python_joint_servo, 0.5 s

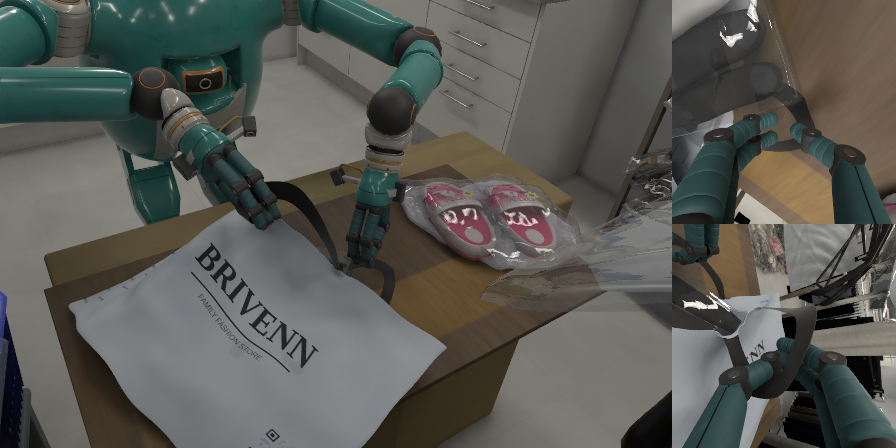R joints 101 71 -68 119 -150 56 -90, 656 -113 184, 86 28 -42, 46 -12 88, 0, tips 0 0 144, 12 0 145, -12 -1 146. L joints 101 46 -62 78 80 -76 -9, 646 75 32, 21 -23 -95, -44 85 -30, 12, tips 0 15 146, 12 -14 146, -12 -14 146. Torso joints 368. Camera 1187 -364 618, -66 45 -60, 53 85 6
right.servo_j([1.768, 1.231, -1.194, 2.070, -2.627, 0.981, -1.570])
right.gripper.move(0.000)
right.move_thumb(0.000, 0.000, 0.144)
right.move_index(0.012, 0.000, 0.145)
right.move_middle(-0.012, -0.001, 0.146)
left.servo_j([1.757, 0.810, -1.085, 1.357, 1.388, -1.324, -0.164])
left.gripper.move(0.012)
left.move_thumb(0.000, 0.015, 0.146)
left.move_index(0.012, -0.014, 0.146)
left.move_middle(-0.012, -0.014, 0.146)
torso.move(0.368)

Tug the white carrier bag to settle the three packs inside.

right.servo_j([1.768, 1.230, -1.195, 2.068, -2.627, 0.980, -1.571])
right.move_thumb(0.000, 0.023, 0.128)
right.move_index(0.012, -0.018, 0.135)
right.move_middle(-0.012, -0.021, 0.134)
left.servo_j([1.729, 0.810, -1.095, 1.379, 1.340, -1.298, -0.061])
left.move_middle(-0.012, -0.014, 0.147)
